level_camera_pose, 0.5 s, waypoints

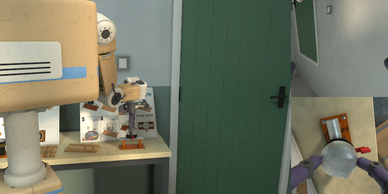R -66 457 1352, 0 100 0, -7 0 -100, 50, tips 0 -35 146, 0 33 146. L -784 -64 966, 60 7 80, -80 4 60, 126, tips 0 75 146, 0 -74 147. Base. Camera 553, 0 21 98, 100 -1 0
R484614588500600500493500400050t500500500i500500500 L304484491560507580420504560126t500500500i500500500 B500500500

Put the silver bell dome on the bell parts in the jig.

R483616588499600500492500400036t500512498i500483496
